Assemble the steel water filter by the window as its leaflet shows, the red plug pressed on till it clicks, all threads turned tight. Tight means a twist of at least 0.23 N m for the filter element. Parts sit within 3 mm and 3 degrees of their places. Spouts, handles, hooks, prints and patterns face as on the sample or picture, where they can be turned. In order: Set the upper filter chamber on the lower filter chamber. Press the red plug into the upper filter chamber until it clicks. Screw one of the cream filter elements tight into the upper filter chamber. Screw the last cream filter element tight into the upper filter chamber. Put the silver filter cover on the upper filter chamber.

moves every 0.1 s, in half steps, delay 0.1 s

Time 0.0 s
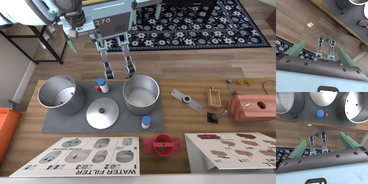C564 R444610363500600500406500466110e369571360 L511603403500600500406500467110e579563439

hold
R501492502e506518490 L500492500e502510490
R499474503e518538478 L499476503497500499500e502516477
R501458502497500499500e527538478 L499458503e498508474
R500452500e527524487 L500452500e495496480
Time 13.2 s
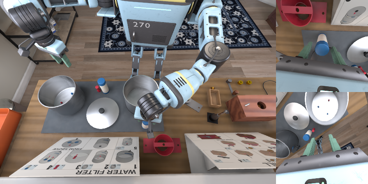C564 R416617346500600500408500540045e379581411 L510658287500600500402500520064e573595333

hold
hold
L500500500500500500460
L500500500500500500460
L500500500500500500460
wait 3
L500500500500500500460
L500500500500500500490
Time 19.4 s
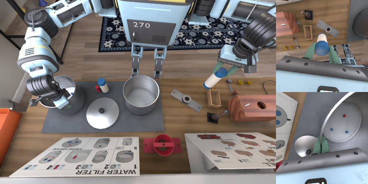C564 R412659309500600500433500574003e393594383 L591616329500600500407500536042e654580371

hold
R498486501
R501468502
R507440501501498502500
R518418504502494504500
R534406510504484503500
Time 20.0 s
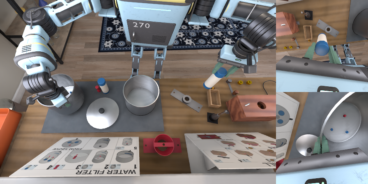C564 R412653309501600499432501573003e392592384 L591616329500600500407500536042e654581371

R549404513503476501500
R562416516501470502500e507462492
R570428519501464502500e511464490
R575438521504462503500e515470486
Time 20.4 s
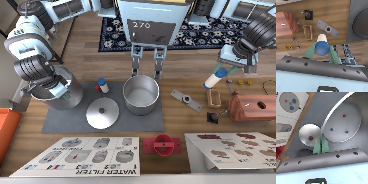C564 R422634311501600499421501561003e392584383 L591616329500600500407500536042e654580371

R579444519504462503500e521474479
R582456522504462503500e521480479
R583458523501462502500e522480478
R586462524501464502500e524482477
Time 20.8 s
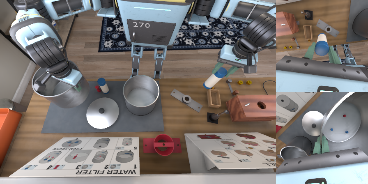C564 R438622316500600500407500536003e396579380 L591616329500600500407500536042e654580371

R586468524502464504500e530484471
R588476523502462504500e537486466
R589476522501462502500e539482467
R590480524501462502500e545484464
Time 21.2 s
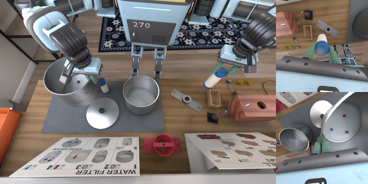C564 R457616321501600500400501508003e402576374 L591616329500600500407500536042e654580371

R590482524500462504500e547482465
R591488526500462504500e550482466
R591488526500464504500
R591490526499464503500
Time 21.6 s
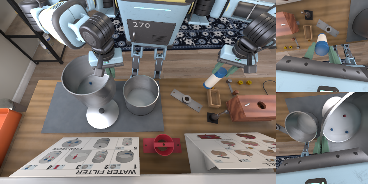C564 R477613327501600501402501479003e412573366 L591616329500600500407500536042e654580371

R591494526499462503500
R593496525499464503500
R596496526499466503500
R596500526499470503500
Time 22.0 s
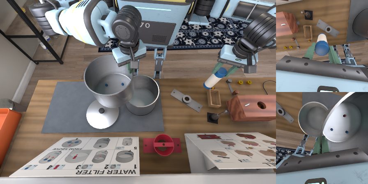C564 R497612332501600501412501453003e426572359 L591616329500600500407500536042e654580371

R591502526497478504500e579486479
R576504522497486504500
R560502517
R542502513497498504500
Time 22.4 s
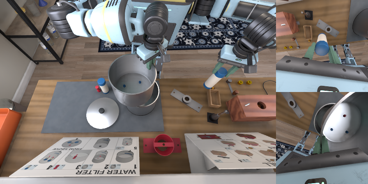C564 R516613338501600501422501438003e442571354 L591616329500600500407500536042e654580371

R529500508
hold
R503498501
hold
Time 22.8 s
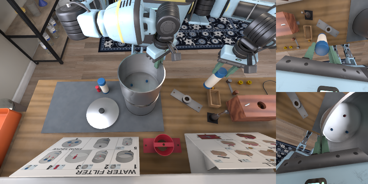C564 R523614339500600501422501437003e448571352 L591616329500600500407500536042e654580371

hold
R498496501496500504500
hold
hold
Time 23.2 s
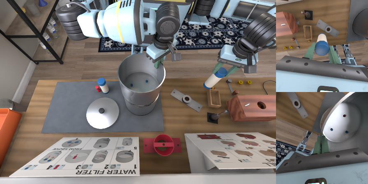C564 R523614340500600501422500437003e448571352 L591616329500600500407500536042e654580371

hold
R503508505
R505520511
R505526511497498504500
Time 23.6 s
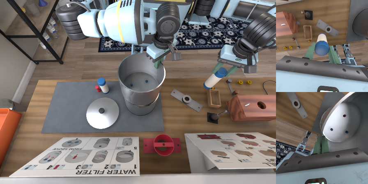C564 R523615340500600500422500437003e448571352 L591616329500600500407500536042e654580371

R502524504
R500522500
R498518501
R498516501
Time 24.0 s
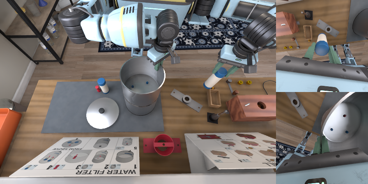C564 R524621341500600500423500437003e448574352 L591616329500600500407500536042e654580371

R498514501
R497510499
hold
hold
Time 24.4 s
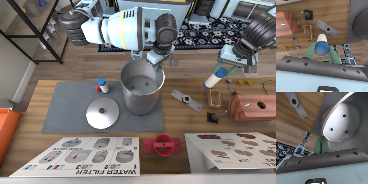C564 R524624341500600500423500437003e448576351 L591616329500600500407500536042e654580371

hold
hold
R500496500497500504500
hold
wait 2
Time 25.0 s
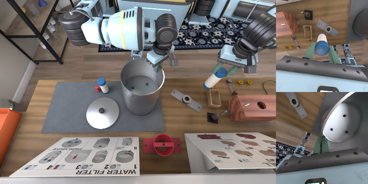C564 R524624341500600500423500437003e448576351 L591616329500600500407500536042e654580371

R500500500500500500540
R500500500500500500540
R500500500500500500533
R500500500
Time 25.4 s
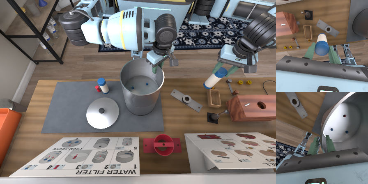C564 R524624341501600500423500437033e448576351 L591616329500600500407500536042e654580371

hold
hold
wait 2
R498484501
R498464501501500502500
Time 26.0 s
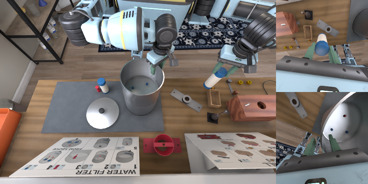C564 R524624341501600500423500437045e448576351 L591616329500600500407500536042e654580371

R500442500
R498428501500502500500
R480428501500506500500
R461438502500512500500
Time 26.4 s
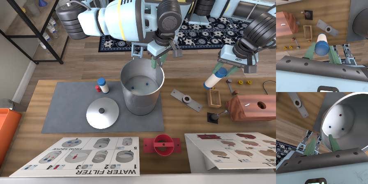C564 R523611341500600500422500438045e449570352 L591616329500600500407500536042e654580371

R442454504501522502500e447452524
R433466504503532501500e436452529
R436478505503536501500e443474524
R444488504504536503500e452488520
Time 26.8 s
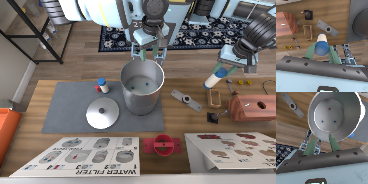C564 R511601342500600501412500453045e439561357 L591616329500600500407500536042e654580371

R450492503503538501500
R454494503503538501500
R453500505504536500500
R453500505504536500500
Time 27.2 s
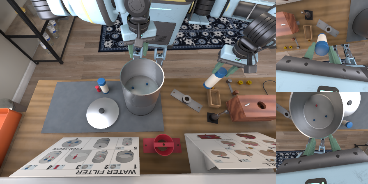C564 R500600343499600503402500479045e429559361 L591616329500600500407500536042e654580371

R454504503503538501500
R454504503503538501500
R455506504504536500500
R457510504504536498500
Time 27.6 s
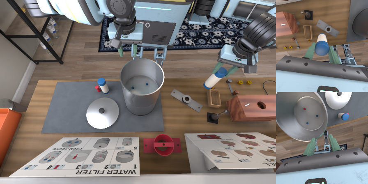C564 R490601344500600506400500508045e420560365 L591616329500600500407500536042e654580371

R457512504502538499500e462500526
R457514504503538501500
R457514504504536498500
R459516503504536498500
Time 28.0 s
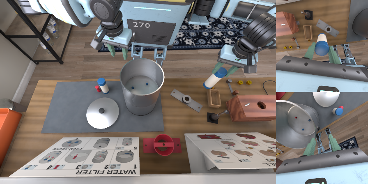C564 R481603345503600508406500535045e411561371 L591616329500600500407500536042e654580371

R459520503502536499500
R461522502502536499500
R461524502504538498500
R462524504504538498500
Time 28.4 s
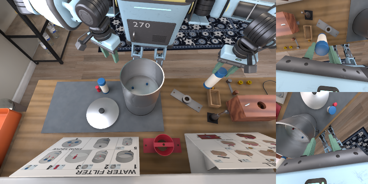C564 R472608345506599508420500560045e403564376 L591616329500600500407500536042e654580371

R463526503502536499500e467510532
R465526502501536497500
R465528502501536497500
R466532504503536496500
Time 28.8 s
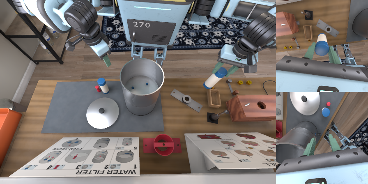C564 R464613346510599507440500580045e396567383 L591616329500600500407500536042e654580371

R468530503501536497500
R469530500501538497500
R469532500502538499500
R470534502501536497500
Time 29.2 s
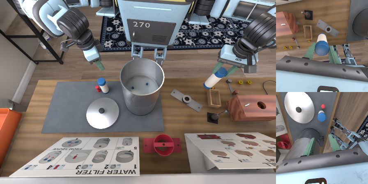C564 R457620346514599505464500593045e390572390 L591616329500600500407500536042e654580371

R471534501501536497500
R471536501501536497500
R471536501501536497500
R473536500498538496500
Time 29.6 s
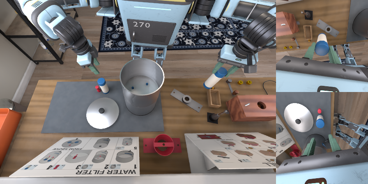C564 R451628346517599502491499600045e385577396 L591616329500600500407500536042e654580371

R473538500498538496500
R471542501499536498500
R470550502499536498500
R467558501499536498500
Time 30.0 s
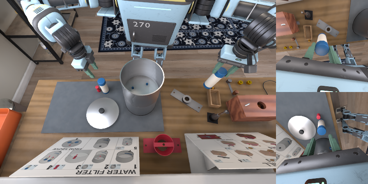C564 R445637346519598496519500598045e382581403 L591616329500600500407500536042e654580371

R462574501499530498500
R465586502499522498500
R479584502499512498500
R492572502e501516497
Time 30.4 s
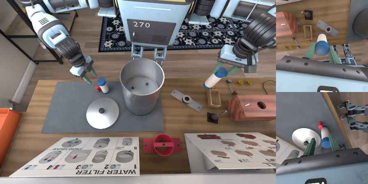C564 R438653346519598492539500592045e379587409 L591616329500600500407500536042e654580371

R498552501
R500532500
R500516500
hold
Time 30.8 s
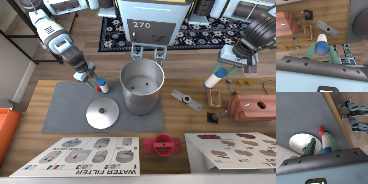C564 R438663346519598492539500592045e380590409 L591616329500600500407500536042e654580371

hold
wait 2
R504516498
R504532496
R504540496
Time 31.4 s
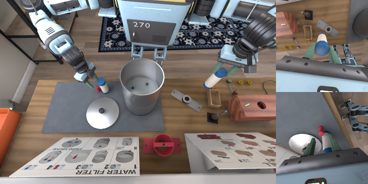C564 R438665346519598492539500592045e380591408 L591616329500600500407500536042e654580371

R501542497
R500536500
R499524503
R500512500
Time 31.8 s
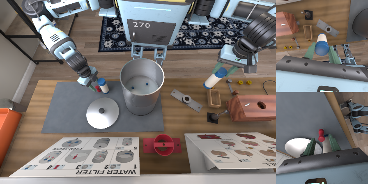C564 R439674345520598492540500592045e381594405 L591616329500600500407500536042e654580371

hold
hold
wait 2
R500500500500500500460
R500500500501500502460
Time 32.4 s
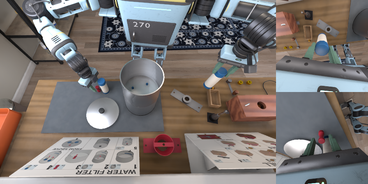C564 R439675345520598492540500592045e381595405 L591616329500600500407500536042e654580371

R500500500501500502460
R500500500500500500471
hold
hold
hold
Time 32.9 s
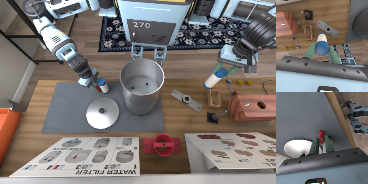C564 R439675345519598492540500592020e381595405 L591616329500600500407500536042e654580371

hold
R500482500
R500460500
R499432498e495472512
R500412500
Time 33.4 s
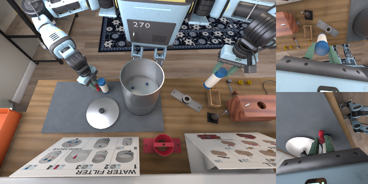C564 R438669345519598492540500592020e381593406 L591616329500600500407500536042e654580371

R500400500
R502398499
R507396496500502500500
R517398494500504500500
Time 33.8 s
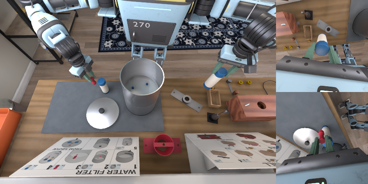C564 R439648345519598492540500592020e379587409 L591616329500600500407500536042e654580371

R532402488502512499500e510462475
R547406481501518497500e520454459
R555412477500526500500
R562416476500530500500
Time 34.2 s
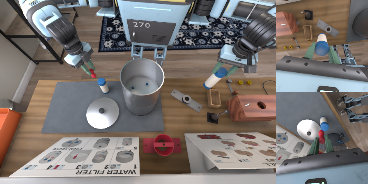C564 R445629343518598491547500588020e382579404 L591616329500600500407500536042e654580371

R567420473500532500500
R569422472499532498500
R573428472499532498500e549446442
R575432471500532500500e561442443
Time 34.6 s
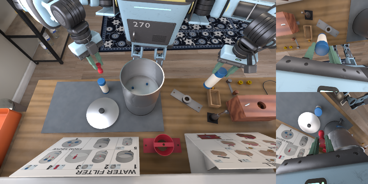C564 R461609337515598486568500573020e390569391 L591616329500600500407500536042e654580371

R581436469500534500500e567438446
R582442468499534498500
R587448468497532499500
R590462466500532500500
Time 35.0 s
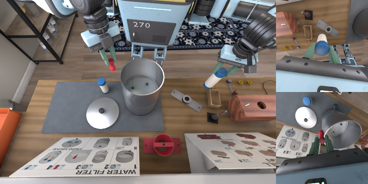C564 R478596330511598483584500554020e404556379 L591616329500600500407500536042e654580371

R596478463500532500500
R596496463497528499500
R589518467497522499500e584486462
R576538473499516498500
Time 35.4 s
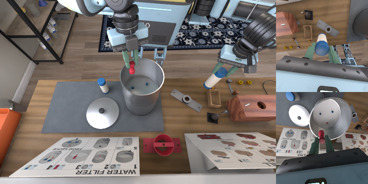C564 R499593323507598481594500534020e424549369 L591616329500600500407500536042e654580371

R549554482
R524568490500502500500
R507582496
R500594500
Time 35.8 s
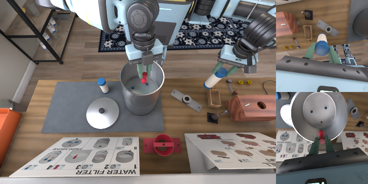C564 R508605319506598481596500529020e435551362 L591616329500600500407500536042e654580371

R498588501
R498572501e497526490
R498550501
R501532502
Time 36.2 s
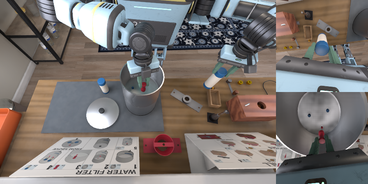C564 R508623319506598481596500528020e434559359 L591616329500600500407500536042e654580371

R501516502
hold
hold
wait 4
R505508488
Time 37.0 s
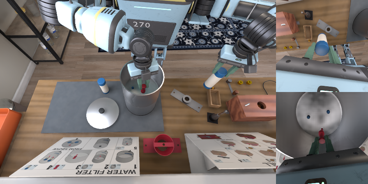C564 R508626319506598480596500529020e434561358 L591616329500600500407500536042e654580371

R509518478
R507532483
R504538494
R500534500
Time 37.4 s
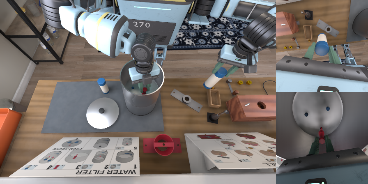C564 R509629316506598481596500528020e436564357 L591616329500600500407500536042e654580371

R498524501
R500518500
R500518500
R500512500
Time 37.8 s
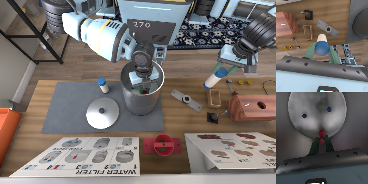C564 R510636316506598481596500528020e436567356 L591616329500600500407500536042e654580371

hold
R500498500498500501500
hold
hold
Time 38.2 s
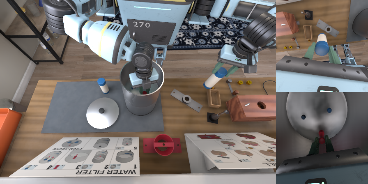C564 R510637316506598480596500528020e436567356 L591616329500600500407500536042e654580371

R500500500
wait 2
R500502500
R500506500
R500510500
R500510500
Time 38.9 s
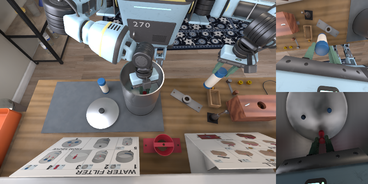C564 R510638316506598480596500528020e437568356 L591616329500600500407500536042e654580371

R500512500
R500516500
R500520500
R499522498
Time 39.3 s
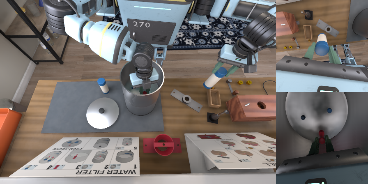C564 R510638316507598480596499528020e436568356 L591616329500600500407500536042e654580371

R499526498
R499530498
R500534500
R500538500
